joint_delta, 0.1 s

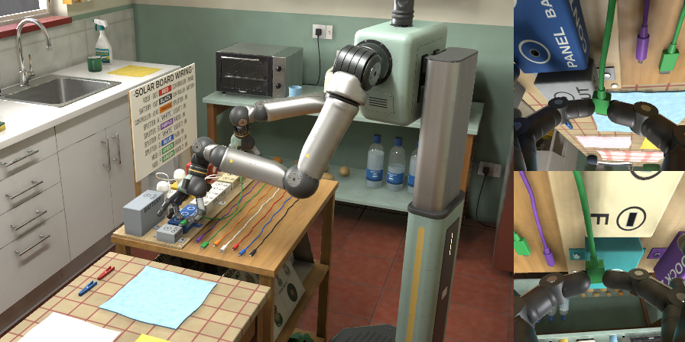R joints 46 -9 -44 44 -14 -90 30, 662 -36 73, 19 -38 -90, 93 37 4, 9, tips 0 -17 130, 23 77 145, 0 10 131, -23 77 145. L joints 8 26 -2 90 -1 -97 1, 512 485 68, 1 43 -90, -100 -2 -2, 10, tips 0 16 129, 23 -78 145, 0 -11 132, -23 -83 143. Torso joints 851. Base. Camera -689 1783 947, 54 -76 -37, -81 -58 1

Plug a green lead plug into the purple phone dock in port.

R512485531453499522484491t500507496i500500500m500490495r500501500 L538502475447510494523490t500493496i500500500m500510494r500504502 B500500500
